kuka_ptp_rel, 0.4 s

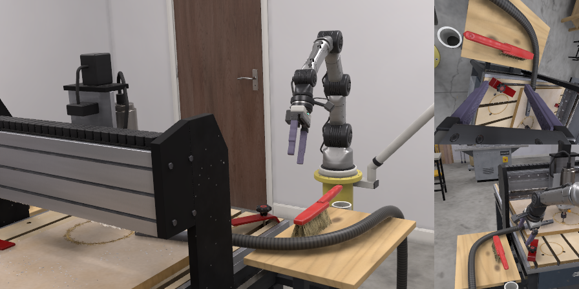R joints -10 2 22 90 3 36 88, 499 94 1069, 50 12 -86, 85 14 51, 80. Camera 1885 839 1468, -79 -58 -22, -58 81 -5

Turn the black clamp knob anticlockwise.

PTP_REL {A1 3.66, A2 3.25, A3 2.11, A4 -0.34, A5 0.57, A6 -7.55, A7 34.00}
